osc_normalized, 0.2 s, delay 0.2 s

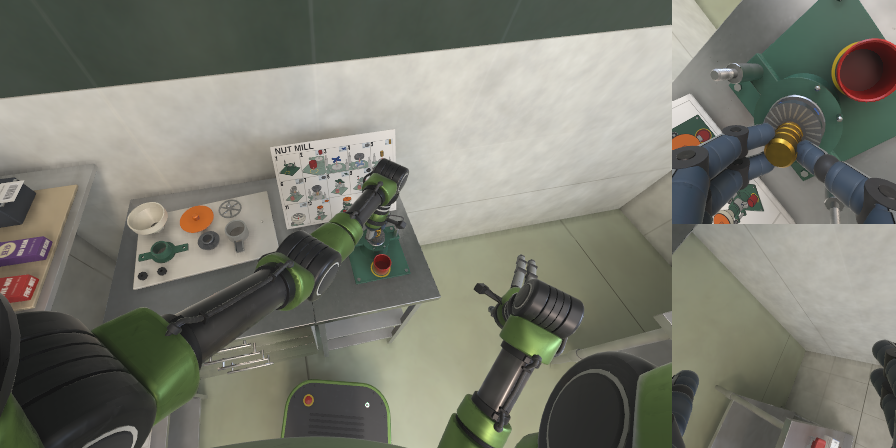R 388 -391 246, 69 -38 -62, 55 -30 78, 126, tips 0 -75 146, 12 74 147, -12 74 147. L 610 -92 124, 22 -12 -97, -85 46 -25, 14, tips 0 16 144, 12 -16 146, -12 -13 145. Base. Camera 105 4 918, 54 4 -84, 7 -100 0

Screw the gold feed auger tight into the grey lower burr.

[0.000, 0.000, 0.000, 0.000, 0.000, 0.000, -1.00, 0.000, 0.000, 0.000, 0.000, 0.000, 0.000, 0.000, 0.000, 0.000, 0.002, -0.003, 0.000, 0.003, 0.005, -0.704, 1.00, 0.000, 0.000, 0.000, 0.000, 0.000, 0.000, 0.000, 0.000, 0.000, 0.000, 0.000, 0.000]
